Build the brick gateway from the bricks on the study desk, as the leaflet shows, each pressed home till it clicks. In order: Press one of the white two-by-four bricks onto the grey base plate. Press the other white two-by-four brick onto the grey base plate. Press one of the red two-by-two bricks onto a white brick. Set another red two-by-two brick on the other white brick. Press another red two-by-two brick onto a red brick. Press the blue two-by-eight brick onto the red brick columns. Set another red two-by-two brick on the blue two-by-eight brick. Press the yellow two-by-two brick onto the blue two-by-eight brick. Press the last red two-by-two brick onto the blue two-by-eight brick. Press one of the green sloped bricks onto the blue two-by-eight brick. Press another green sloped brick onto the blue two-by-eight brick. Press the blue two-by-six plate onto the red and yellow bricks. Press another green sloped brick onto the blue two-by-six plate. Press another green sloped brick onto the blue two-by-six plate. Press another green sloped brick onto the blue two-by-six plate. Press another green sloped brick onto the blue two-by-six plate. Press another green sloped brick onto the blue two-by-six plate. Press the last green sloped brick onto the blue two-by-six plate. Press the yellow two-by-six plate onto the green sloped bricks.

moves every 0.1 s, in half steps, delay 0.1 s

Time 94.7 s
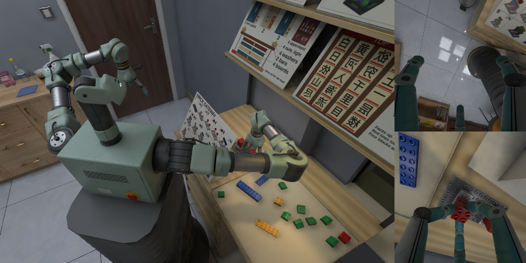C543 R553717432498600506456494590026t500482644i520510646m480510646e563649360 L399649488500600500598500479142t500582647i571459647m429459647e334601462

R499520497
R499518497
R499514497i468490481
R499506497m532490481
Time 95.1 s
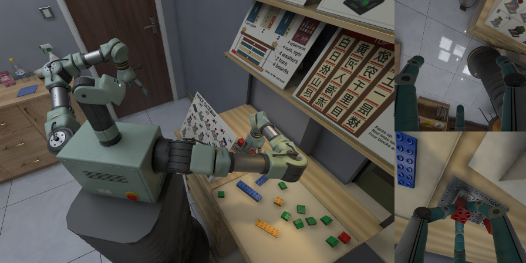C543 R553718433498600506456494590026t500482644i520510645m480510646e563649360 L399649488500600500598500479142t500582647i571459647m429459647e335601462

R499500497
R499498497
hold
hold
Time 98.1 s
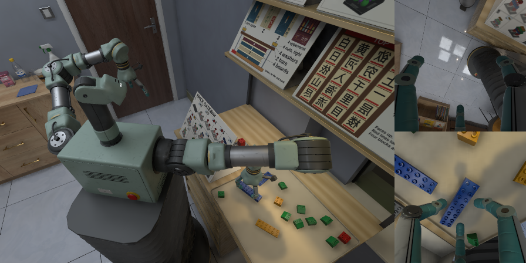C543 R540721382500600500427500431060t500463647i533519647m467519646e560610339 L399649488500600500598500479142t500582647i571459647m429459647e335601462

R494510500
R493524502
R493532502
R496530501
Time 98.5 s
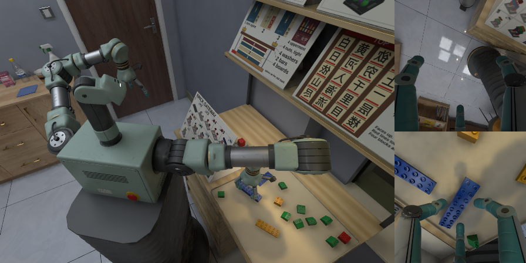C543 R539724382500600500427500431060t500463647i533519647m467519646e561612339 L399649488500600500598500479142t500582647i571459647m429459647e334601462

R496520501
R496510499
hold
hold
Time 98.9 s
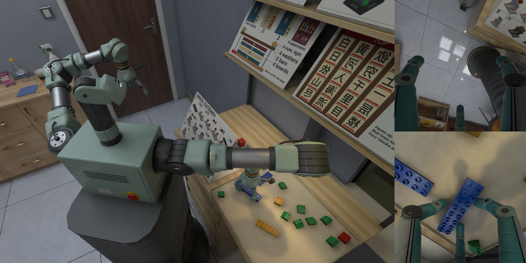C543 R539727382500600500427500431060t500463647i533519647m467519646e562616340 L399649488500600500598500479142t500582647i571459647m429459647e335601462

hold
Rt500504500i496498500m503498500
Rt500512500i489494500m510494500
Rt500512500i489494500
Rt500512500i489494499m510494500
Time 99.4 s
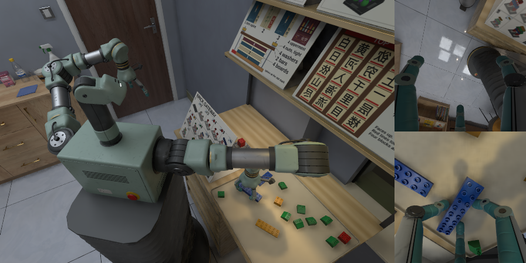C543 R539727382500600500427500431046t500470647i527516647m472516646e562617340 L399649488500600500598500479142t500582647i571459647m429459647e334601462

Rt500501499i498498499m507495500
Rt500511495i488491494m511492495
Rt500521490i477484487m521486487
Rt500529486i471481481m527482481
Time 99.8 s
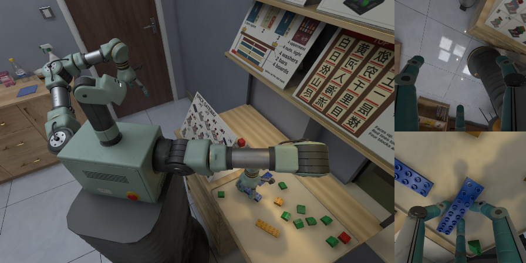C543 R539727382500600500427500431035t500471647i520514646m480514646e562616340 L399649488500600500598500479142t500582647i571459647m429459647e335601462

R498494499i480482486m519483486
R498476499i486483488m514484490
R499454502t500527487i491483491m508484492
R503436518501502498500i492482491
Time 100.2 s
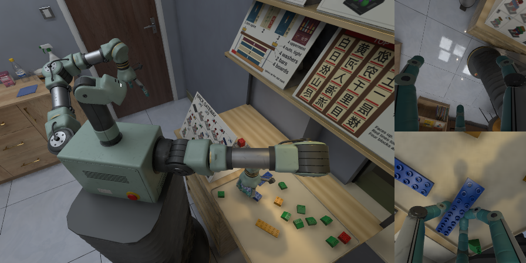C543 R539726382500600500427500431023t500472646i506513640m492513640e562616340 L399649488500600500598500479142t500582647i571459647m429459647e335601462

R509432543501504498500
R520440582500510500500i492481491m507483492
R528450616500514500500
R533460639500520500500i493480492m507482493
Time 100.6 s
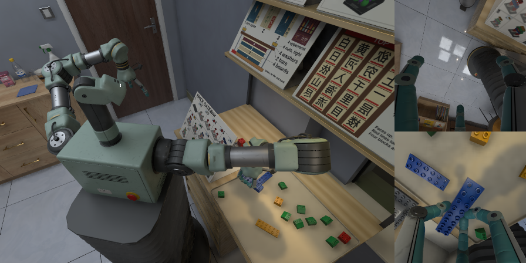C543 R541716390500600500425500434023t500471647i506513641m492513640e561611340 L399649488500600500598500479142t500582647i571459647m429459647e334601462

R534462648500524500500
R534464648500526500500
R530464646500528500500t500528486i494480491m506482492e502668591
R520468641499526502500e490648615
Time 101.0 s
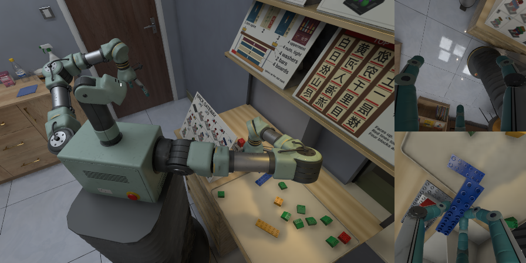C543 R548711415501600500417500444022t500471647i506513641m493512641e564631347 L399649488500600500598500479142t500582647i571459647m429459647e335601462

R502472637500524500500i495480491m505481492
R483480623500518500500
R471492602501514498500m504481493
R473508569i496480492m503482493
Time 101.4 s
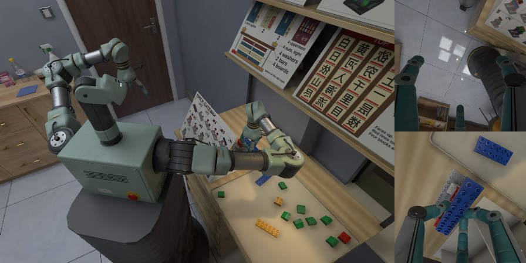C543 R548707436499600500411499455022t500471647i506512641m493512641e562652365 L399649488500600500598500479142t500582647i571459647m429459647e334601462

R481522538
R491520516
Ri497479493m502481494
hold
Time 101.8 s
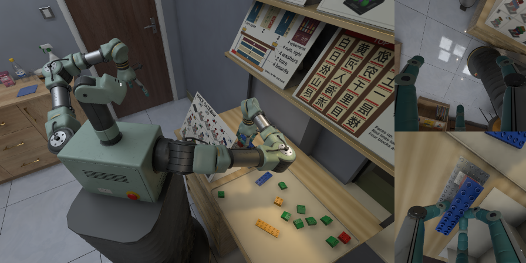C543 R546710443500600500410500457022t500471647i506512641m492512641e560657374 L399649488500600500598500479142t500582647i571459647m429459647e334601462

hold
R497498497t500530485i499479493m501481494
hold
R496498494501498496500
R492502491505496491500
